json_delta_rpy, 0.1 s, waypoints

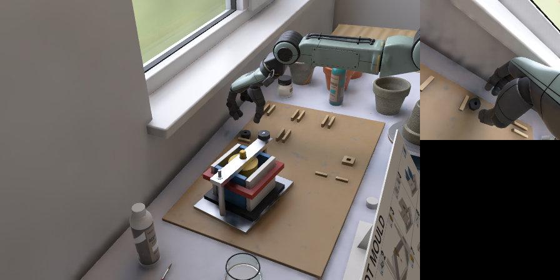R 715 -18 832, 0 -1 -100, 99 -17 1, 44, tips 19 24 149, 31 88 150, 8 87 150, -14 49 80. Camera 320 1020 1478, 38 -75 -55, -91 -41 -7

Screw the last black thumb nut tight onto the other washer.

{"arm": {"position": {"x": 1.2, "y": -1.0, "z": -10.3}, "rotation": {"roll": 0.2, "pitch": -0.7, "yaw": 0.2}, "grip": 0.38, "thumb": {"thumb_x": -0.5, "thumb_y": -0.5, "thumb_z": -0.1}, "index": {"index_x": 0.7, "index_y": -0.8, "index_z": 0.1}, "middle": {"middle_x": 0.0, "middle_y": -0.1, "middle_z": 0.0}, "ring": {"ring_x": 0.4, "ring_y": 0.6, "ring_z": -1.6}}}
